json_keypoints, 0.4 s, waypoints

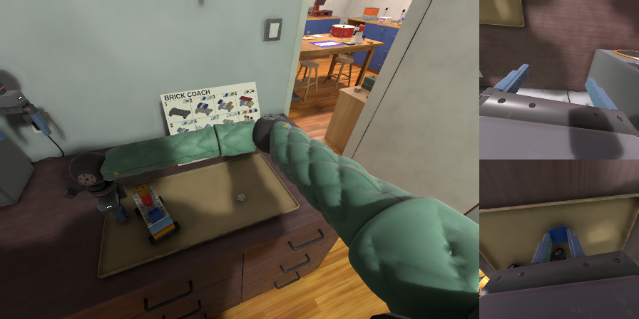R 597 292 29, 0 0 -100, 96 29 0, 31. L 775 520 261, 0 0 -100, 0 100 0, 110. Camera 146 -10 608, 73 -16 -66, -21 -98 1
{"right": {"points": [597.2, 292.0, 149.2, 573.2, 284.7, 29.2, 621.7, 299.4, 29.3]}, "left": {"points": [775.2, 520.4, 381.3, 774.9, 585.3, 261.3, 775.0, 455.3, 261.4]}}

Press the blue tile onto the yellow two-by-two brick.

{"right": {"points": [599.8, 281.3, 220.3, 590.4, 277.8, 100.3, 610.0, 283.8, 100.3]}, "left": {"points": [775.1, 520.3, 381.3, 774.9, 585.3, 261.4, 775.0, 455.3, 261.3]}}
